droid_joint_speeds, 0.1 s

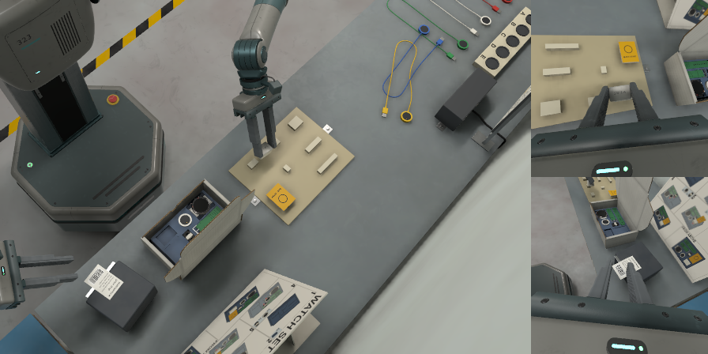R joints 42 52 -4 109 -83 96 -23, 584 -332 164, 34 66 -67, 89 -46 0, 30. L joints 70 55 -65 120 -117 72 66, 657 228 58, 55 -27 -79, -5 -95 30, 43. Torso joints 609. Base. Camera 1005 -297 1395, -20 32 -93, 72 69 8

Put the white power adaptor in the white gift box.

[0.01, 0.00, -0.01, -0.01, 0.00, 0.00, 0.00, 0.77, 0.28, -0.55, -0.19, 0.08, -0.24, 0.49, 0.59, 0.69, -0.004, 0.000, 0.000, 0.00]
